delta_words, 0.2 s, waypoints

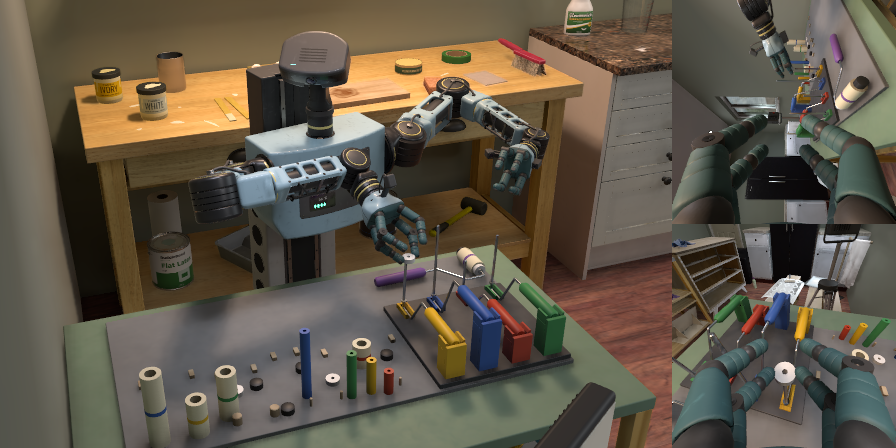R 133 783 1395, 50 45 -74, -83 0 -56, 32, tips 19 -24 131, 19 24 131, -19 20 135, -19 -18 133. L 380 773 1702, -48 1 -88, -1 100 1, 34, tips 18 26 131, 19 -25 130, -19 -25 131, -19 25 131. Base. Camera 950, -1 46 89, 100 1 0

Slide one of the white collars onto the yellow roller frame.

R left 4 down 4 away 4 tipaway 0 close 1t500500500i500499500m500490498r500510497 L right 0 open 1t500500500i500500500m500500500r500500500 B500500500
